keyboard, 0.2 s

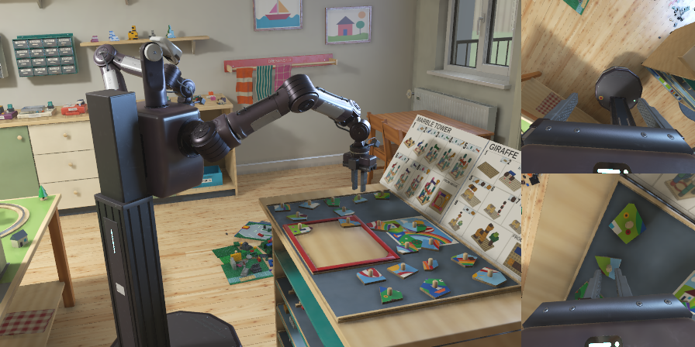R 323 606 1604, 0 100 0, 70 0 -71, 24. L -298 463 1801, 0 100 0, 74 0 -67, 110. Base. Camera 667, -1 32 95, 100 4 0

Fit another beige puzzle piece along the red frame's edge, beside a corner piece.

R> f7
